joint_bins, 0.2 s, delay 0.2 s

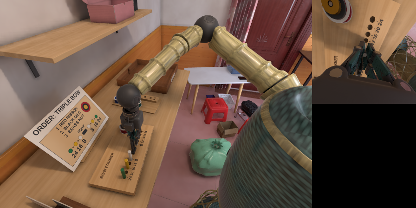R joints 113 7 75 110 -72 -72 -30, 533 208 85, 0 0 -100, -80 -59 0, 8. Torso joints 555. Base. Camera 125 431 646, 59 -51 -63, -66 -75 -2

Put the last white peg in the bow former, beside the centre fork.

128 128 128 128 128 128 128 43 128 128 128 128
